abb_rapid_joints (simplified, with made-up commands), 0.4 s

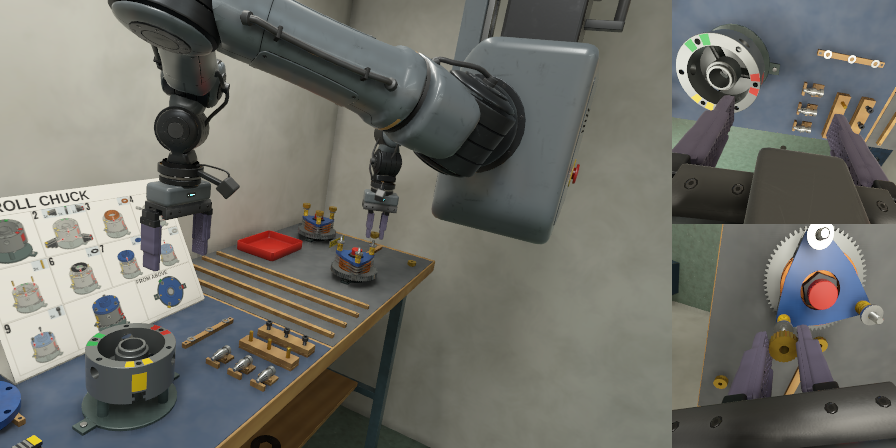R joints 94 74 -110 118 -75 -7 -167, 372 -384 987, 0 0 -100, 86 50 0, 27. L joints 116 51 -124 113 -72 10 149, 447 293 1074, 0 0 -100, 0 -100 0, 94. Torso joints 590. Base. Camera -107 831 1376, 43 -86 -28, -87 -48 14
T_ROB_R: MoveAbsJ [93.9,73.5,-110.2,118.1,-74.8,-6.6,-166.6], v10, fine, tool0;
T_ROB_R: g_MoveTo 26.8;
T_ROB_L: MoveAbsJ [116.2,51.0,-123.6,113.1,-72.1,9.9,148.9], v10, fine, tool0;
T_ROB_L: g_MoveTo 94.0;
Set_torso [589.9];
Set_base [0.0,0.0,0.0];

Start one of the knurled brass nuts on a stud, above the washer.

T_ROB_R: MoveAbsJ [93.2,73.4,-110.3,117.9,-74.3,-7.0,-164.3], v10, fine, tool0;
T_ROB_R: g_MoveTo 17.0;
Set_base [-0.1,0.0,0.0];
